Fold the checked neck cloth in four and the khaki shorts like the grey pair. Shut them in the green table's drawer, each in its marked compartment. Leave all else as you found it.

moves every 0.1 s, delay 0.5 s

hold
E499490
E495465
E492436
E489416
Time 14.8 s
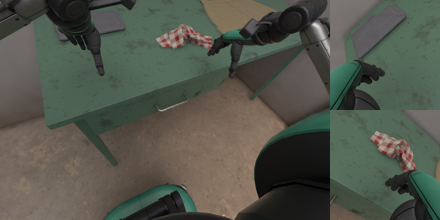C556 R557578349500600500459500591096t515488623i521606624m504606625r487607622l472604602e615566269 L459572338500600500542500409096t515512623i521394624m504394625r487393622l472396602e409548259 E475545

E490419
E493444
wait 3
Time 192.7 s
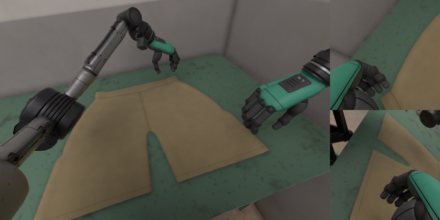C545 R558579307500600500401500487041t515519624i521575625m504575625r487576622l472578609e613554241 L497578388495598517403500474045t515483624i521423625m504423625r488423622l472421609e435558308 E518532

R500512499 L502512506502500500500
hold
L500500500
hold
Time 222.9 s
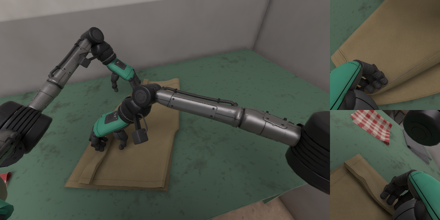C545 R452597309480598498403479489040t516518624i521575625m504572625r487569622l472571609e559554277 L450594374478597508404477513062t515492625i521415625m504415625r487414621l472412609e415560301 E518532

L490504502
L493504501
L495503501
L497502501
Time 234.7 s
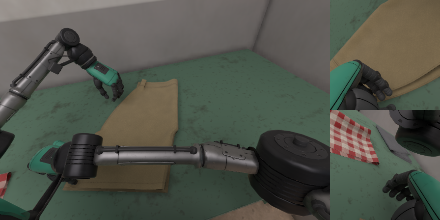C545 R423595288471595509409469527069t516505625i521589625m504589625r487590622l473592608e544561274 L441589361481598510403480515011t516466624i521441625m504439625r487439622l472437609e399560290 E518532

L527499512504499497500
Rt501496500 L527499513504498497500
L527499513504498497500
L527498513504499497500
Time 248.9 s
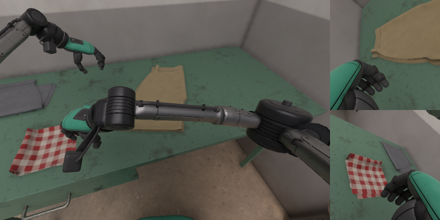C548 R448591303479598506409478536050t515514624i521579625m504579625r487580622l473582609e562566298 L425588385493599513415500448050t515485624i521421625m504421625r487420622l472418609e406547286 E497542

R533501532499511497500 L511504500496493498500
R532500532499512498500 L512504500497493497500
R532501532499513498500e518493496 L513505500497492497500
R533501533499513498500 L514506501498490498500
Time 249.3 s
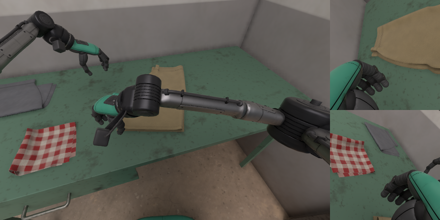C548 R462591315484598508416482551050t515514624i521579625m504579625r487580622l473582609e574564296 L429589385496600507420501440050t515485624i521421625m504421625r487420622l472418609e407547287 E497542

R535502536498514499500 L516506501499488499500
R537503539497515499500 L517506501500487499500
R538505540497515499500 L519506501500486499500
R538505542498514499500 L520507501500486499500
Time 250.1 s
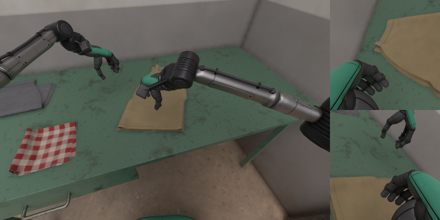C548 R491593344492599507439489579050t515514624i521579625m504579625r487580622l473582609e589560292 L441594386501600500439501421050t515485624i521421625m504421625r487420622l472418609e408550287 E497542

R531513539498515499500 L521512503499486499500
R527514536498515499500 L521512503500486499500
R521515532498515499500 L520515502500486500500
R516516529498514499500 L519516502500486500500
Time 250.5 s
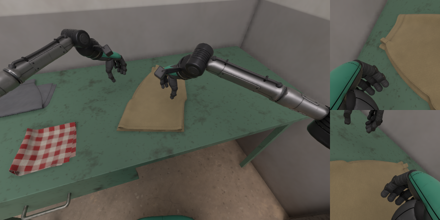C548 R506597362493600505457493590050t515514624i521579625m504579625r487580622l473582609e592560291 L450597387502600500456501410050t515485624i521421625m504421625r487420622l472418609e408551287 E497542

R510517523499513500500 L515516502500486499500
R505517517499512500500 L512517502500488499500
R501520511499508499500 L510520502500493500500
R499522508 L507522501500497500500
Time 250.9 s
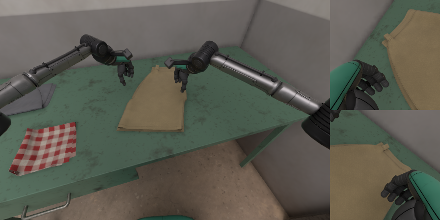C548 R519602377496600502477497597050t515514624i521579625m504579625r487580622l473582609e589559292 L459602388503600500474501403050t515485624i521421625m504421625r487420622l472418609e412553288 E497542

R498524505 L505523501
R498523504501500500500 L504523501
R499519502 L503519500e507504501
R500514501 L503513500e505502501
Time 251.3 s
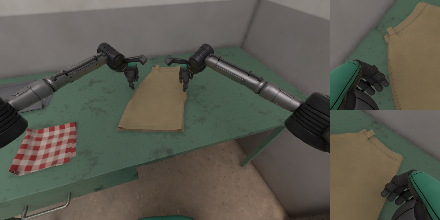C548 R523609386496600500495500600050t515514624i521579625m504579625r487580622l473582609e582560295 L465610389504600500492501400050t515485624i521421625m504421625r487420622l472418609e417556290 E497542

R500506501 L502506500
hold
R500499500 L499500500
hold
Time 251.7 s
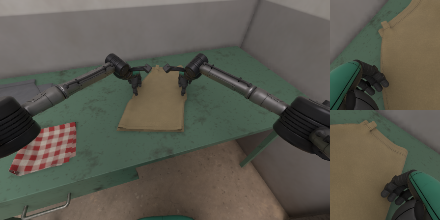C548 R522619388497600500496500600050t515514624i521579625m504579625r487580622l473582609e577563296 L467619389504600500493501400050t515485624i521421625m504421625r487420622l472418609e422560291 E497542

hold
hold
R500503500 L500502499
R500506500 L500505500
R500508499 L500508500
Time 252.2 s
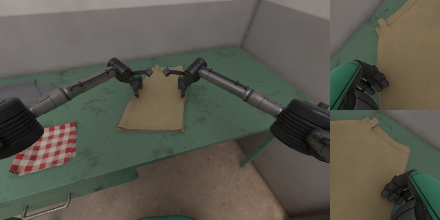C548 R522622389497600501496499600050t515514624i521579625m504579625r487580622l473582609e576565296 L467622390504600501493501400050t515485624i521421625m504421625r487420622l472418609e423560291 E497542

R500508499 L500509500
R499508500 L500508500
R499507500 L500506500
L500504499
hold
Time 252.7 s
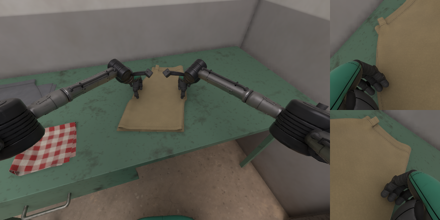C548 R522624389497600500496499600050t515514624i521579625m504579625r487580622l473582609e576565295 L467623390504600500493501400050t515485624i521421625m504421625r487420622l472418609e423561291 E497542

L500504500m499500500
Rt500500501
Li501500500
Rt500503500i500497500m500497500r500497500l500498500 Lt500497500i501502500m500502500r500503500l500504500
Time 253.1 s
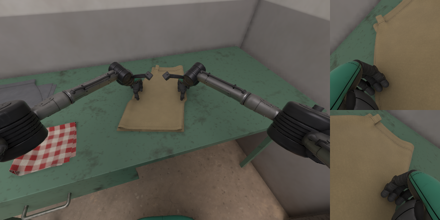C548 R522626389497600501496499600050t515514624i521579625m504579625r487580622l473582609e575567295 L467626390504600501493501400050t515486624i521421625m504421625r487420622l472418609e425562291 E497542

R501503500t500508500i500492500m500492500r500492500l500493500 Lt500492500i500508500m500508500r500509500l500510500
Rt500512500i500488500m500488500r500488500l500489500 Lt500488500i500512500m500512500r500512500l500513500
Rt500512500i500489500m500489500r500489500l500489500 Lt500489500i500511500m500511500r500507500l500506500
Rt500505500i500494500m500495500r500495500l500496500 Lt500491500i500505500m500505500r500506500l500505500
R501504501t500505500i500497500m500497500r500497500l500497500 Lt500497500i500503500m500503500
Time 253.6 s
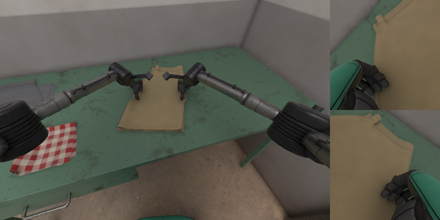C548 R522626389497600501496499600049t515515625i521579625m504579625r487580622l473582609e575567296 L467626390504600501493501400050t515486624i521421625m504421625r487420622l472418609e425562291 E497542

Rt501508498i500495499r500494500l500493500 Lt500496500
Rt501516496i500491498m500496499 Lt501494498i500504499r500505500l500505500
Rt501517495i500490497m500495498r500495500l500494500 Lt501486496i500508498m500504499r500505500l500505500
Rt501510497i500494498m500496499r500497500 Lt502482495i500510497m500505498
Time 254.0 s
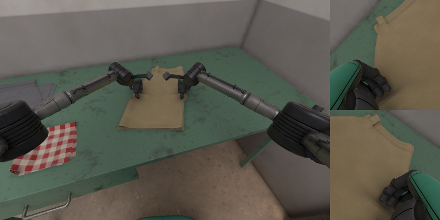C548 R522626389497600501496499600030t515523625i521568626m504569625r487569622l473571609e575567296 L467626390504600501493501400031t515477624i521431625m504431625r487431622l472430609e425562291 E497542

Rt500502500i500498500l500498500 Lt501487497m500504499
Rt500498501i500500501m500500501r500498500 Lt500493498i499504499r500502500l500502500
Rt500497501r500498500l500499500 Lt500497500i499503500
Rr500498500l500498500 Lt499500500i500502500m500502500r500502500l500502500
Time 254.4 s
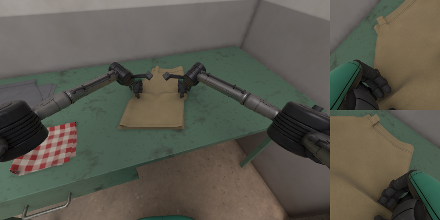C548 R522626389497600501496499600015t516533623i521561625m504565625r487562622l473563609e574567296 L467626390504600501493501400023t515472624i521435625m504434625r487436622l472435609e425562291 E497542

Rt499497501 Lt499502501i500501500r500502500
Rt499497501i500501500 Lt499503501l500502500
Lt499503501i500500501m500501500
Rt499497501r500499500 Lt500503501i500499501r500501500
hold
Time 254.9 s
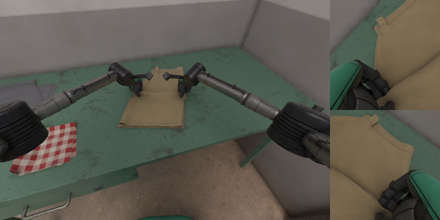C548 R522626389497600501496499600012t516534623i521559625m504563624r487558622l472560609e574567296 L467626390504600501493501400011t516464622i521440624m504437624r487441622l472439609e425562291 E497542

hold
Lr500501500
Lt500502501m500501501
Ri500501501
Ll501501500
Lm500501500r500501500
Rt500501500i500499500m500499501l500499500 Lt500498500i500501500m500502500l500502500
R501502500t501510497i500495498m500497499 L500503499t501489497i500506499m500504499
R501501500t502521493i499489496m500494498r500499500 L500502499t502479492i500512496m500507497
Rt503527488i499486494m500492497e502497501 Lt503472488i499515494m501509496r500501500l500501500
Rt502523490i499486495r500498499l500499500 Li499514495m501508497r500502500
Rm500495498
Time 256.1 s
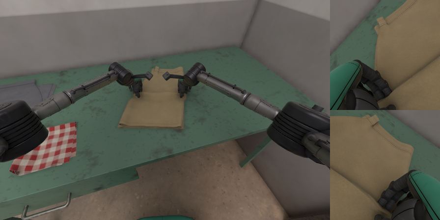C548 R522626389497600501496499600014t515532624i521560625m504563625r487557622l472559609e574567296 L467626390504600501493501400015t515468624i521439625m504438625r487444622l473441609e425562291 E497542

Rt502521490i499484494m500494498l500499500 Li500515494m500508497l500501500
Rt502521490r500497500l500498500 Lt503476489i499516494m500509497r500502500l500502500
Rt502522490i500483493m501493498
Lm500509497
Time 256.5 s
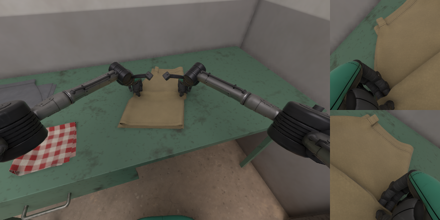C548 R522626389497600501496499600003t516540622i521558625m504559624r487557622l472558609e575566295 L468626390504600501493501400004t516461622i521443624m504441624r487444622l472443609e424562291 E497542

Rl500499500 Lt503475488i500517493m500509496r500501500l500501500
Rt502523489i498482493m500493497r501497499l500499500 Lr500501500l500501500
Lm501509496
hold
Rm500493497l500499500
R500501500 Ll500501500
R500497500 L500498500
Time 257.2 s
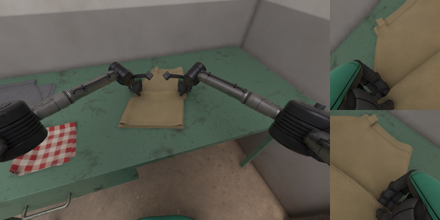C548 R522626389497600501496499600002t517541622i522558625m505558624r487555622l472555609e575566296 L467626390504600501493501400003t516460622i521443625m503442625r487448622l472446609e424562291 E497542

R500492500 L499493499
R500486500i500481493 L499486499m500510496
R500480500m500493497 L500480500r500501499
R500477500t502524489r500498500 L500478500
R500477499m501492497l501499500 L500478500t502474488r500501500
R500479499i498481492m501492497r500497500 L500478500
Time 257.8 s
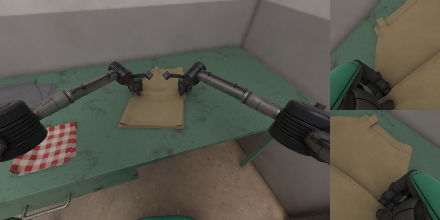C548 R522625389497600501496499600001t517541622i520558626m504557624r488554622l472554609e575565296 L467625390504600501493501400003t517460623i522443625m504442625r487448622l472447609e424562291 E497542

R500478500i498480492r500497499l500499500 L500478500i498518493
R500478500t501525488m500491496l500499500 L500479499e495488502
R500479500 L500479499t502474488i497518493m501510496r500501500l500501500
R500483499t501526488r500498499 L500482500
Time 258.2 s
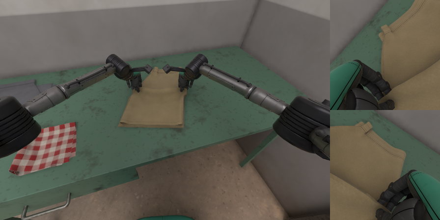C548 R522617389497600501496499600001t517541622i522558626m504557625r487553622l472554609e577563296 L467617389504600501493501400003t517461623i522443625m503443625r487449621l472447609e422559291 E497542

R500487500l500499500 L500487500t502473487
R500492500r500498500 L500493500i498519492r500501500
Lt502473487m501510495l501501500
Ri496480491r501498499
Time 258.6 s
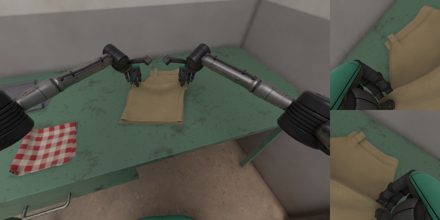C548 R522609388497600501496499600001t518541623i524557626m504556625r487552622l472552609e578560297 L467609389504600501493501400002t517461623i524443626m503443625r487449622l472447609e420556291 E497542

Rr501498499 Lt501472487
hold
Rt500527487i492482492m501491496
Ri492483493
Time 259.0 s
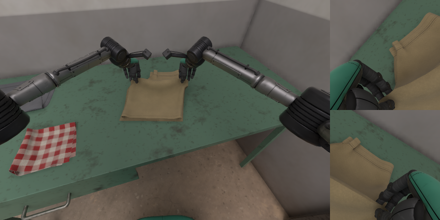C548 R522604389497600501496499600001t519541623i524558626m504556625r487551622l472551609e579559297 L467604389504600501493501400002t517461623i524444626m503444626r487451622l472448609e419553292 E497542

R499500499i494481492 Lm501511495
Rt502526487r500499500
Ri499479491l500499500
hold
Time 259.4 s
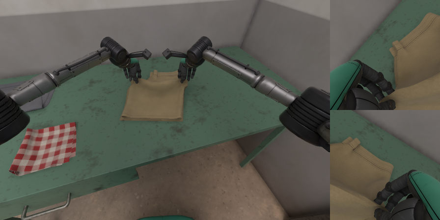C548 R522604389497600501496499600000t519541623i528556626m504556625r488550622l472551609e579558297 L467604389504600501493501400002t518461624i526444626m504444626r487451622l473449609e419553292 E497542

hold
Lt501471486r500501500
hold
hold
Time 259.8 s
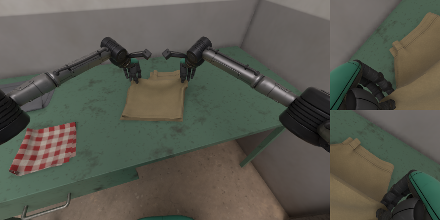C548 R522604388497600501496499600000t516542623i516558626m505554624r488549622l472551609e579559297 L467604389504600500493501400002t518461624i526444626m504444626r487451622l473449609e419553292 E497542

R500495500 L500495499
R500490500 L500490499
R500484499e503491502 L500483500
R501479499 L500479500
R501475500 L500474500
R500473500 L500472500
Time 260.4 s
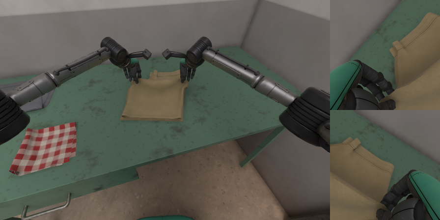C548 R522604388497600500496499600000t516542623i516558626m504554624r488549622l472550609e579559297 L467604389504600500493501400002t518461624i526444626m504444626r487452622l473449609e419553292 E497542

R499471499 L499472499
R499471499 L499472499
R500472499 L500472499
R500472499 L500471500
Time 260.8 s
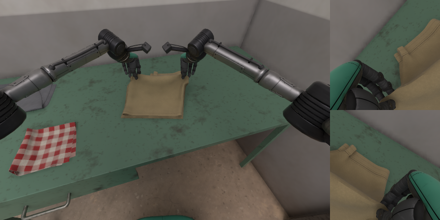C548 R522598388497600501496499600000t516542623i516558626m504554624r488549622l472550609e580556298 L467598389504600501493501400002t518461624i526444626m504444626r487452622l473449609e419551292 E497542

R500471500 L500472499
R500471500500499500500 L500471499500499500500
R500471501500498500500 L500471498e501484502
R500471501500498500500 L500471498500498501500
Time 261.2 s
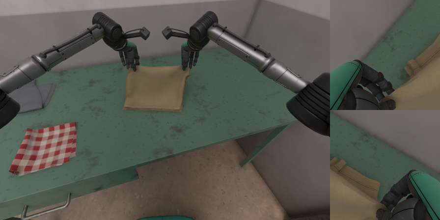C548 R522586388497600501496499600000t516542623i516558626m504554624r488549622l472550609e580552299 L467586389504600501493501400002t518461624i526444626m504444626r487452622l473449609e418547293 E497542

R500472502500497500500 L499473497500496501500
R499475504500495500500 L500475497500495500500
R497479509500493500500 L498478498500494500500
R495483513500493500500 L496483498499493500500
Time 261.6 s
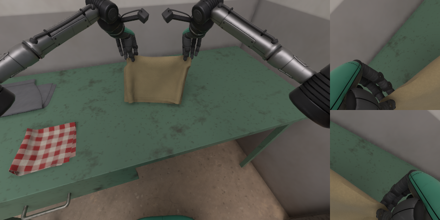C548 R522575388497600501495499600000t516542623i516558626m504554624r488549622l472550609e579547300 L467575389504600501494501400002t518461624i526444626m504444626r487452622l473449609e418543293 E497542

R495488513500494500500 L496488498500493500500
R496491510500495500500 L497492499500495500500
R499496505
hold
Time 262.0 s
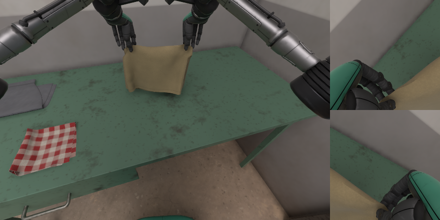C548 R521564390497600500490499599000t516542623i516558626m504554624r488549622l472550609e577542301 L467564388504600501500501400002t518461624i526444626m504444626r487452622l473449609e419537294 E497542

R501499500 L500499499
hold
hold
hold
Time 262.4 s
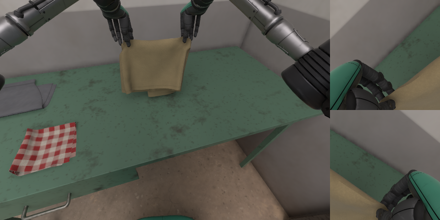C548 R520560395497600499481500598000t516542623i516558626m504554624r488549622l472550609e571538303 L466560388504600501508500400002t518461624i526444626m504444626r487452622l473449609e420535294 E497542

hold
R500498500 L500498499
hold
hold
